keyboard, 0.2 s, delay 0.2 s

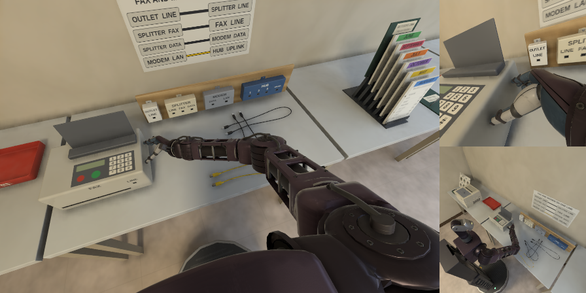R -278 576 372, -80 54 -27, -32 0 95, 80, tips 22 -5 105, 22 86 105, 4 90 106, -11 90 102, -23 88 86. Base. Head -19 55. Camera 656, 0 82 57, 100 0 0

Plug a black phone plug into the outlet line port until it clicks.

> d10 r2 w3 thumb -8 -5 -2 index -3 1 0 B 0 0 -0.1
